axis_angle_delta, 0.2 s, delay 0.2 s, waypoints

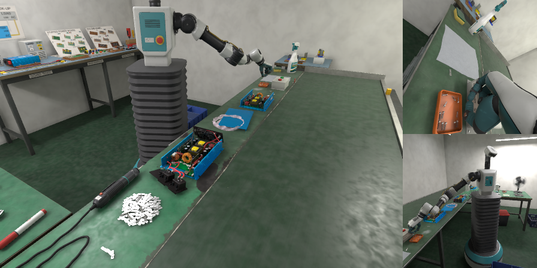R 388 -740 68, -8 -22 -97, 69 -71 11, 0, tips 18 39 106, 19 54 108, 7 45 64, -10 41 58, -22 42 52. Base. Camera -1449 -351 556, 87 5 -48, 6 -100 0

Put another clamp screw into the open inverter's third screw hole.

position: -0.4 1.3 5.5; rotation: 0.26 0.63 0.73 10.2; thumb: 0.0 0.3 -0.1; index: 0.1 -0.4 -0.2; middle: 0.0 0.0 0.0; ring: 0.1 -0.1 0.1; little: 0.1 -0.1 0.0
base: 0.0 0.0 0.1
